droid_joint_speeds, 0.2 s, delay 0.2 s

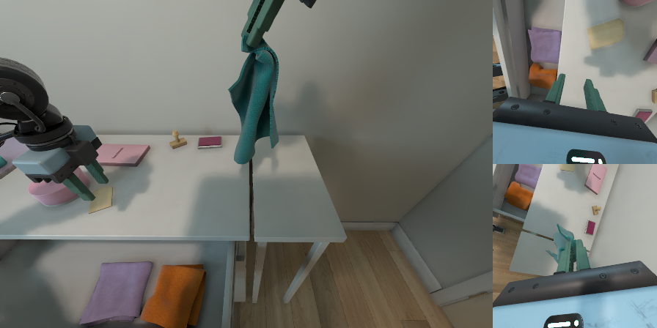R joints 149 14 -76 62 111 -90 -70, 583 -10 1204, 20 46 -86, 75 49 44, 7. L joints 150 61 -110 110 -76 90 -46, 478 329 946, 0 0 -100, 100 -4 0, 37. Torso joints 337. Base. Head 0 42. Camera 220 0 1244, 74 0 -67, 0 -100 0

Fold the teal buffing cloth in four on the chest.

[0.00, 0.00, 0.00, 0.00, 0.00, 0.00, 0.00, 0.95, 0.00, 0.00, 0.00, 0.00, 0.00, 0.00, 0.00, 0.66, 0.000, 0.000, 0.000, 0.00, 0.00, 0.00]
